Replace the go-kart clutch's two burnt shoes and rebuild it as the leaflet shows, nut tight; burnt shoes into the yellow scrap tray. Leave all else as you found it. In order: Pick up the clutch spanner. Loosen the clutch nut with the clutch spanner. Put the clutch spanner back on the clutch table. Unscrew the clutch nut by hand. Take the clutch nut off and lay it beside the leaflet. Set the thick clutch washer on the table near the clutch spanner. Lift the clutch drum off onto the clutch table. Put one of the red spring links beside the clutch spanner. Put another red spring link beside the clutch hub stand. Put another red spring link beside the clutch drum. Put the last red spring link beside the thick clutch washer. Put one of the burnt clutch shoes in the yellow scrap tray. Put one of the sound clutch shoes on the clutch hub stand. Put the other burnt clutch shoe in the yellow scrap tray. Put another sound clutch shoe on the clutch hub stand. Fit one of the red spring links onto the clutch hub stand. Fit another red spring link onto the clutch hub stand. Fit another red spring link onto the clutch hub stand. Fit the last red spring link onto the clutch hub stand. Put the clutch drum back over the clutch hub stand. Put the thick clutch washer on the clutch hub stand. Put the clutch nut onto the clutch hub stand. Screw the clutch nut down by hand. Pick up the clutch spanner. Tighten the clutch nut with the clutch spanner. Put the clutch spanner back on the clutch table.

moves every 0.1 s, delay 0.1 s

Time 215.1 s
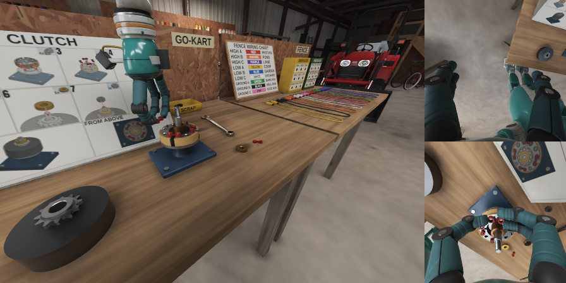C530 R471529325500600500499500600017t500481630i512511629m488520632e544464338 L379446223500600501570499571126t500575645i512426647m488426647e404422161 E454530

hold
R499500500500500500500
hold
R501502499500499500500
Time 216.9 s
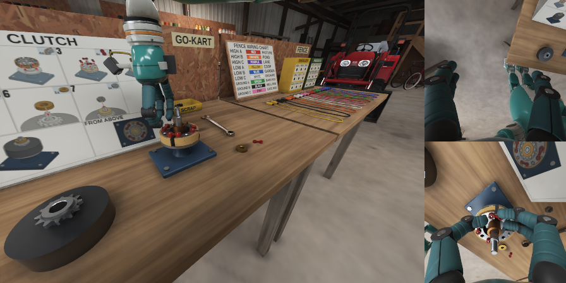C530 R472528325501600500495500600022t500479630i512513629m488522632e546461338 L379446223500600501570499571126t500575645i512426647m488426647e405422161 E454530

R528470507500488500500t500498500
R537480510499482500500i500504502m500499500
R544493512499478500500m500499500
R548505512500477500500
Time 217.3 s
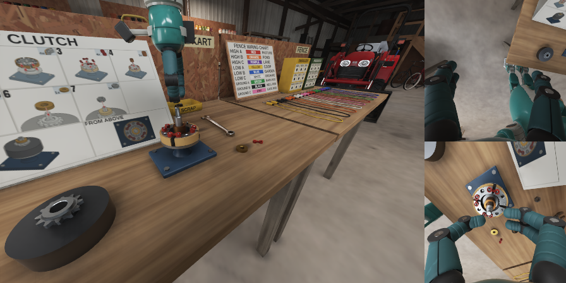C530 R486517329500600500473500596029t500476630i512521630m488523631e563456337 L379446223500600501570499571126t500575645i512426647m488426647e405422161 E454530

R548515512500478499500i500501500
R546521512500478499500
R544526512499478500500
R542528511499479500500
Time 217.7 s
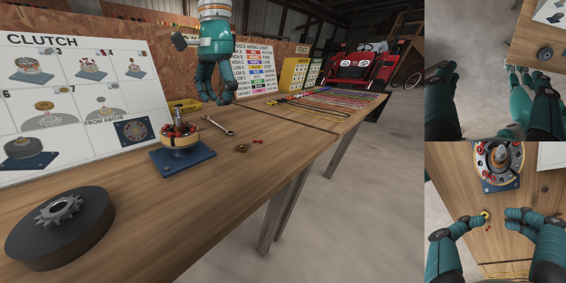C530 R506524334500600500443500582030t500476630i512522631m488523631e583455333 L379446223500600501570499571126t500575645i512426647m488426647e404422161 E454530

R541531511500480500500
R540532512500479500500
R538532512500479499500
R535531512500479500500
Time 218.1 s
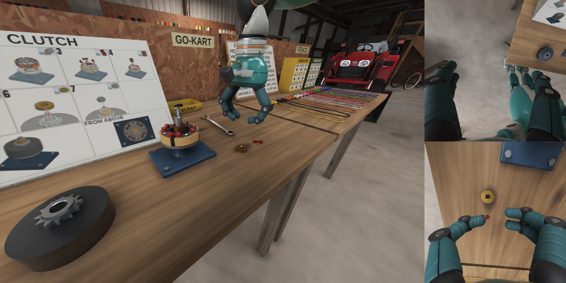C530 R524538339500600500420500560030t500476630i512522631m488523631e595453327 L379446223500600501570499571126t500575645i512426647m488426647e404422161 E454530

R527527509500481500500
R518520506500484500500
R508511503500490500500
hold
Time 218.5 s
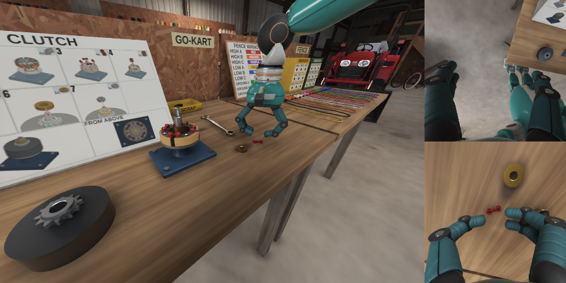C530 R535548343500600500407500537030t500476630i512522631m488523631e598453325 L379446223500600501570499571126t500575645i512426647m488426647e404422161 E454530

R500500500
hold
R500501500
R500504500500499500500
R499507500500497499500
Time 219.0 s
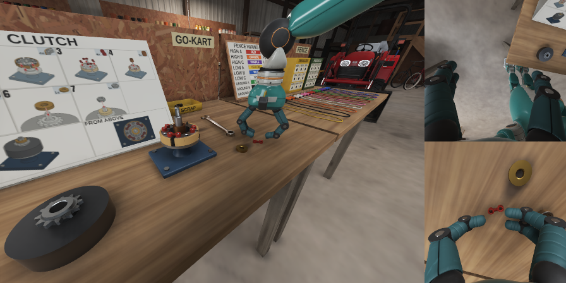C530 R535549343500600500407500536030t500476630i512522631m488523631e598454325 L379446223500600501570499571126t500575645i512426647m488426647e404422161 E454530

R499509499
R500509499500499500500
R500506500
R500502500
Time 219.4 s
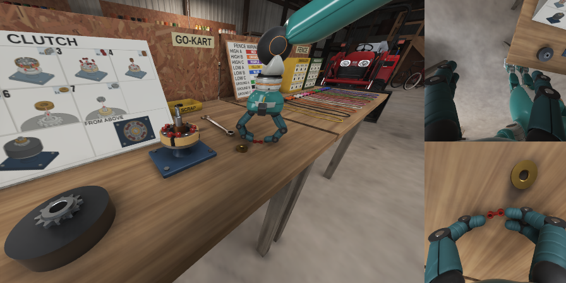C530 R535553343501600500406501533030t500476630i512522631m488523631e597456326 L379446223500600501570499571126t500575645i512426647m488426647e405422161 E454530

hold
hold
Rt500505500i500495500m500495500
hold
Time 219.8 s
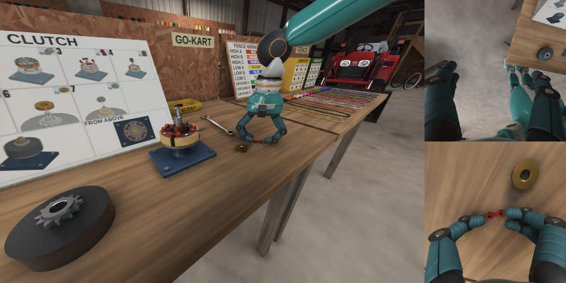C530 R535553343500600500406500533028t500477630i512522631m488522631e597456326 L379446223500600501570499571126t500575645i512426647m488426647e404422161 E454530

Rt500505500i500495500m500495500
Rt500498500i500501500m500495500
Rm500495500
Rt500501498i500497498m500499499
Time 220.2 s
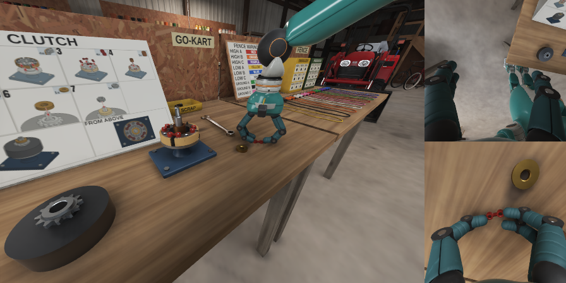C530 R535553343500600500406500533023t500478630i512521631m488515631e597456326 L379446223500600501570499571126t500575645i512426647m488426647e404422161 E454530

Rt500505498i500494499m500499499
Rt500507497i500493498m500498498
Rt500505498
hold
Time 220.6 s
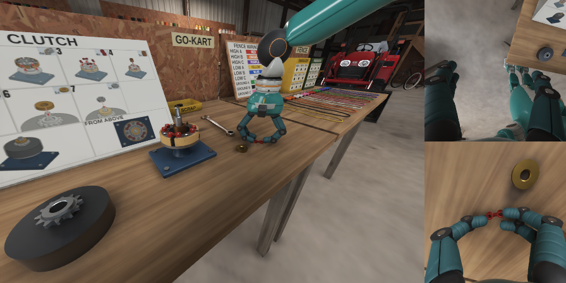C530 R535553343500600500406500533020t500480629i512519631m488514629e597456326 L379446223500600501570499571126t500575645i512426647m488426647e404422161 E454530

Rt500503499i500496498m500501500
Rt500502500i500496499m500501501
hold
R500500500t500502499
R500498500
R501495500
R500492500
R496487499
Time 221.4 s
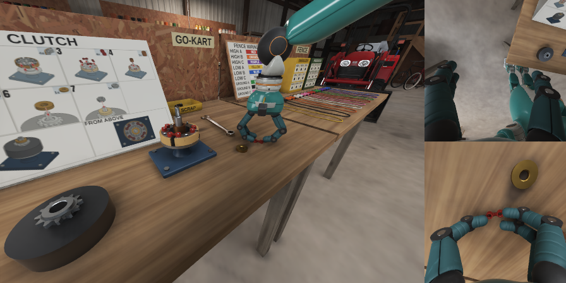C530 R535551343500600500406500533020t500479630i512519631m488514630e597455326 L379446223500600501570499571126t500575645i512426647m488426647e404422161 E454530

R489481499
R478476498e490496505
R465474496500499500500
R456472495
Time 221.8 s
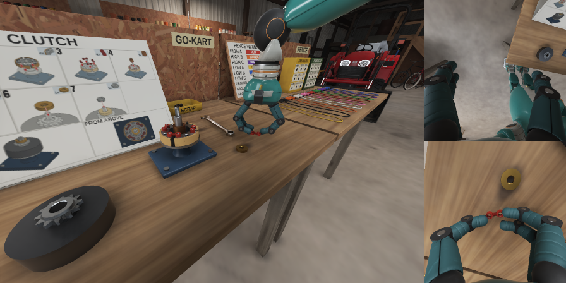C530 R528542342500600500406500533020t500479630i512519631m488514630e593454328 L379446223500600501570500571126t500575645i512426647m488426647e404422161 E454530

R453474494500499500500
R450477492500499500500
R448481491500498500500
R449486491
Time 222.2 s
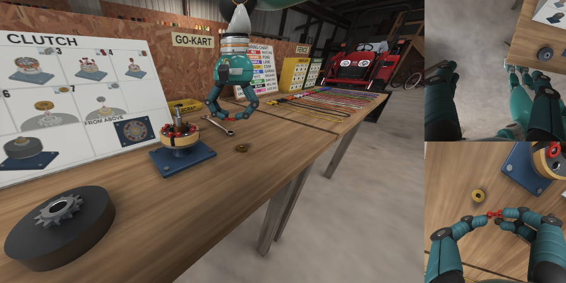C530 R506531339500600500405500531020t500479630i512519631m488514630e577458335 L379445223500600501570500571126t500575645i512426647m488426647e404422161 E454530

R449490490500499500500
R455497491500499500500e457507507
R467505493e468506503
R482508496500499501500e482505501
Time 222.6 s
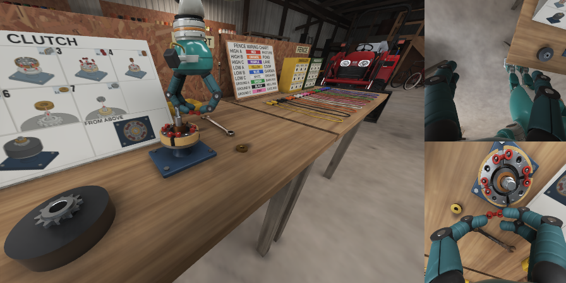C530 R486528335501600500404501529020t500479630i512519631m488514630e559462338 L379446223500600501570500571126t500575645i512426647m488426647e405422161 E454530

R493505498e494503501
hold
hold
hold
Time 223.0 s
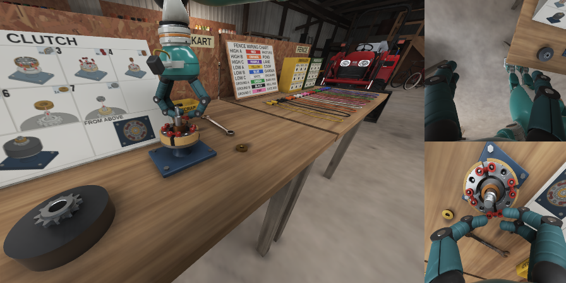C530 R483530334500600500404500528020t500479630i512519631m488514630e557462338 L379445223500600501570500571126t500575645i512426647m488426647e404422161 E454530

hold
R500502501500498500500
R499503501500496500500
R499504501500496500500
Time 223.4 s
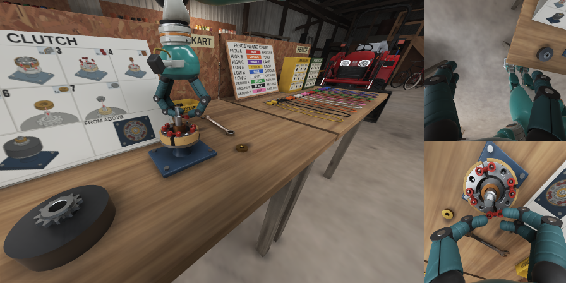C530 R483530334500600500404500526020t500479630i512519631m488514630e557463339 L379445223500600501570499571126t500575645i512426647m488426647e404422161 E454530

R500504501500497500500
R500505500
R500506500
hold
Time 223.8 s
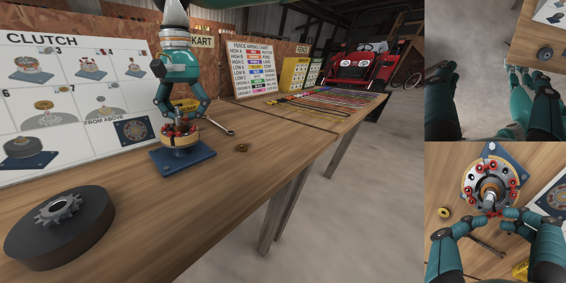C530 R482532334500600500403500523020t500479630i512519631m488514630e557464339 L379445223500600501570499571126t500575645i512426647m488426647e404422161 E454530

hold
R500500500
hold
Rt500502499
Rt500501500i500499500
R500499500500499500500t500499500i500501500m500501500
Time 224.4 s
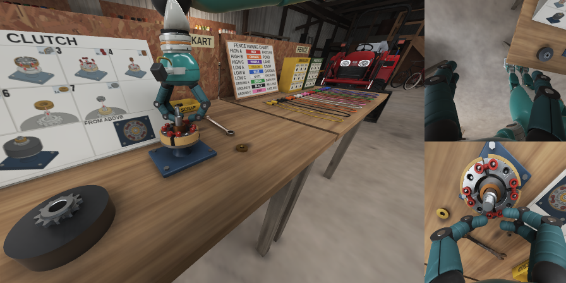C530 R482533334500600500403500523020t500479630i512519631m488514630e557464339 L379445223500600501570499571126t500575645i512426647m488426647e404422161 E454530

R500493500t500498500i500502500m500503500
R500485499t500496500i500504500m500504500
R499476496t500491500i500510499m500512500
R497471492t500487503i500517506m500519506
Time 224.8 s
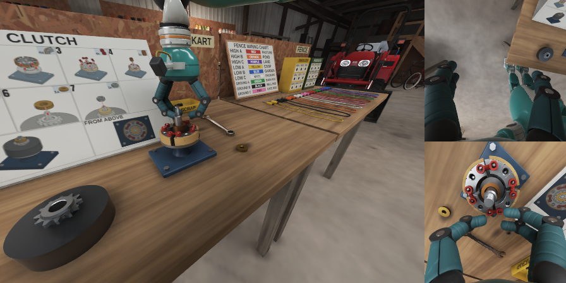C530 R482528334500600500402500522026t500476630i512522631m488518630e557461338 L379445223500600501570499571126t500575645i512426647m488426647e404422161 E454530

R493471483t500485511i500521516m500521516
R489475473t500478514i500524514m500523514
R486482467500501499500t500475511i500521507m500528509
R486490467t500475505i500518502m500525503
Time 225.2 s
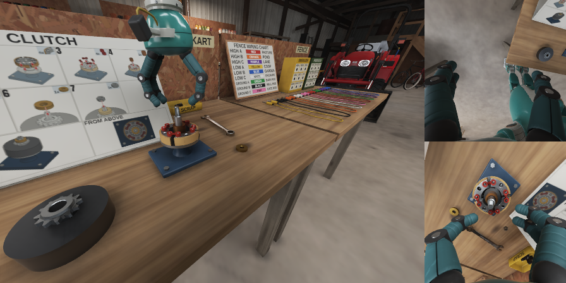C530 R479516325500600500402500522076t500454643i512549646m488545645e551457338 L379445223500600501570500571126t500575645i512426647m488426647e404422161 E454530

R490500475t500483501i500514500e483498498
R494506485i500510500m500508500
R497505493
Rt500499500
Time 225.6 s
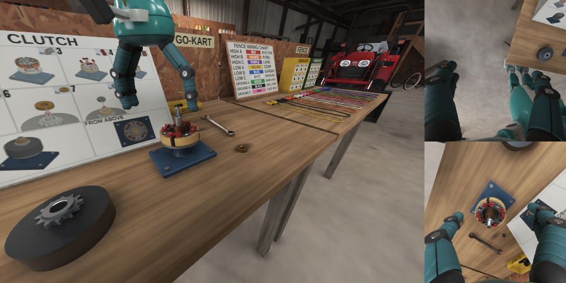C530 R475517315501600500403501523116t500433645i512566647m488567647e546458338 L379446223500600501570499571126t500575645i512426647m488426647e405422161 E454530

hold
hold
R497503495
R493507488
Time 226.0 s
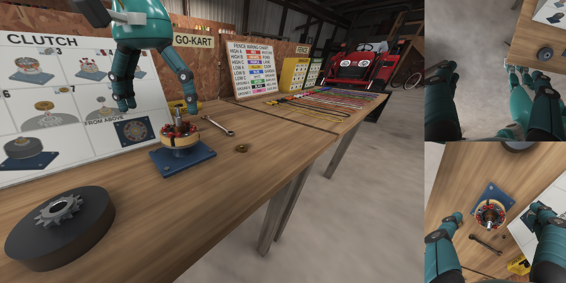C530 R474517315500600500403501523118t500432645i512567647m488567647e546458337 L379446223500600501570499571126t500575645i512426647m488426647e404422161 E454530

R487510478
R481511469
R476510463
R474509461
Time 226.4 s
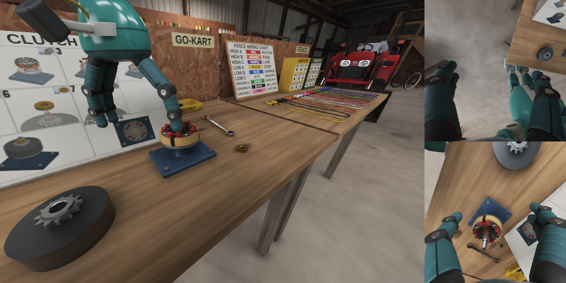C530 R467522302501600500403501523118t500432645i512567647m488567647e533462335 L379446223500600501570500571126t500575645i512426647m488426647e404422161 E454530

R472510461
R473514462501500501500e460506484
R475519466
R478523471
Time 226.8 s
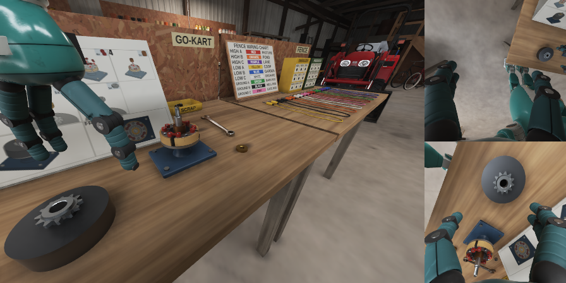C530 R455528285501600501403500523118t500432645i512567647m488567647e516465328 L379446223500600501570500571126t500575645i512426647m488426647e404422161 E454530

R485524480
R491520489
R496511496
hold
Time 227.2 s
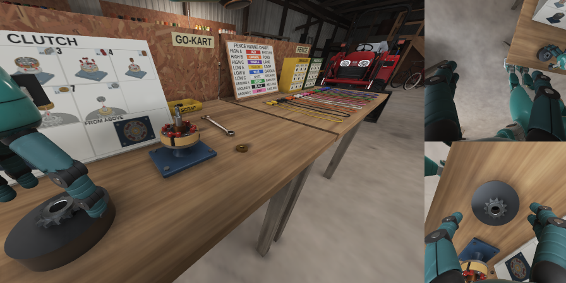C530 R450536279500600501403500523118t500432645i512567647m488567647e509470324 L379446223500600501570500571126t500575645i512426647m488426647e404422161 E454530

R500501500
hold
R500501500
R500505500499500500500
R501511499
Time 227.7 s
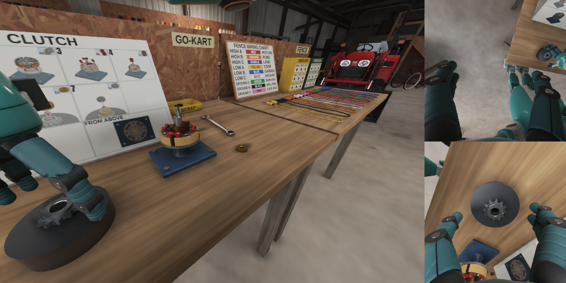C530 R450537279500600501403500523118t500432645i512567647m488567647e509471325 L379446223500600501570499571126t500575645i512426647m488426647e404422161 E454530

R501514499
R500514500
R500514500
R500512500
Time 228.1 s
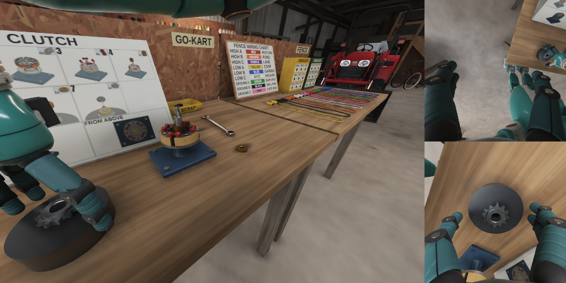C530 R450543279500600500403500523118t500432645i512567647m488567647e509475324 L379446223500600501570499571126t500575645i512426647m488426647e404422161 E454530

R500507500
hold
hold
hold
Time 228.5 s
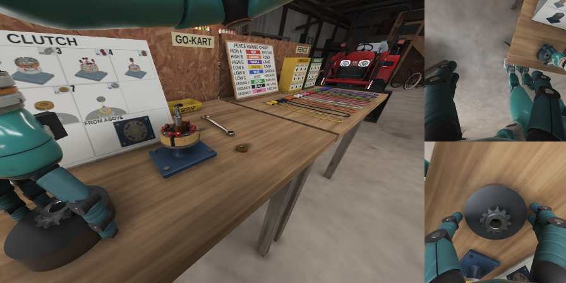C530 R450546279500600500403500523118t500432645i512567647m488567647e509476324 L379446223500600501570499571126t500575645i512426647m488426647e404422161 E454530

Rt500510500i500492500m500493500
Rt500513500i500488500m500489500
Rt500511500i500488500m500489500
Rt500506500i500488500m500490500
Rt500499501i500498500m500499500
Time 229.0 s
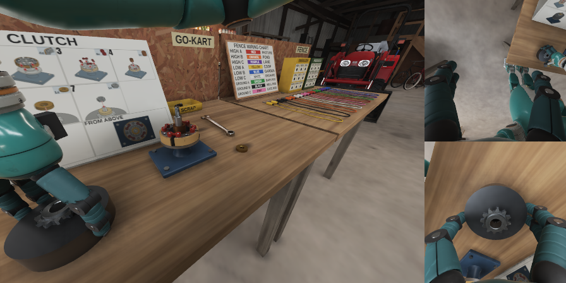C530 R450546279500600500403500523095t500443645i512556646m488556647e509476324 L379446223500600501570499571126t500575645i512426647m488426647e404422161 E454530

Rt500505502i500492501m500494501
Rt500516502i500486501m500488501
Rt500520501i500484501m500485501
R501496500t500520501i500480500m500481500
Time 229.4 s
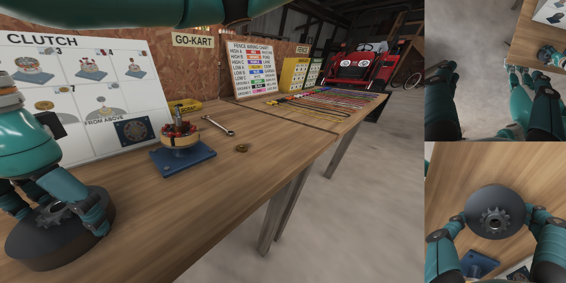C530 R450545279500600500403500523093t500444647i512554647m488555647e509476324 L379446223500600501570499571126t500575645i512426647m488426647e404422161 E454530

R500490500t500523499i500479500
R500482502
R503477504
R508471510
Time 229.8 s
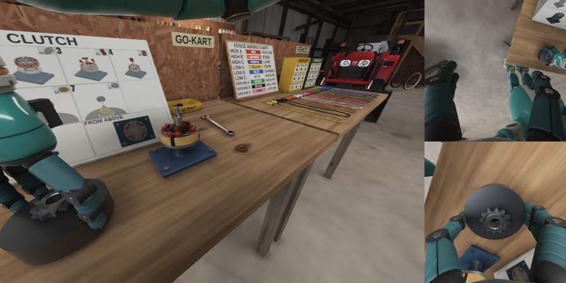C530 R451539280500600500403500523092t500444646i512553647m488554647e511473325 L379445223500600501570499571126t500575645i512426647m488426647e405422161 E454530

R514466518e519477513
R518462526e527474515
R521463529e531477515
R522465531e534479514
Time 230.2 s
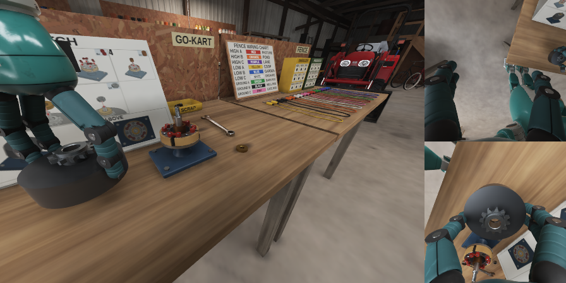C530 R458524290499600500403500523092t500444646i512553647m488554647e522463331 L379445223500600501570499571126t500575645i512426647m488426647e405422161 E454530

R524469534e536482513
R525471537e538484511
R526475539e539487509
R527481540e539490506
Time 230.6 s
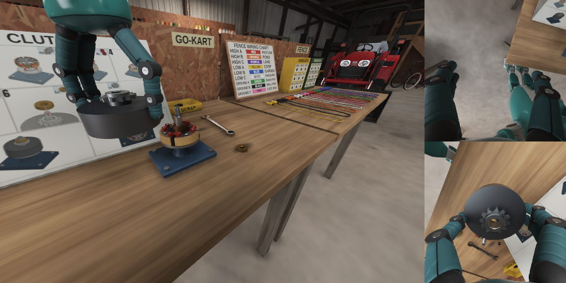C530 R469511306500600500403500523092t500444646i512553647m488554647e538456336 L379445223500600501570499571126t500575645i512426647m488426647e404422161 E454530

R527488542e539493504
R524497538e534497503
R519505529e525501502
R512511519e515503501
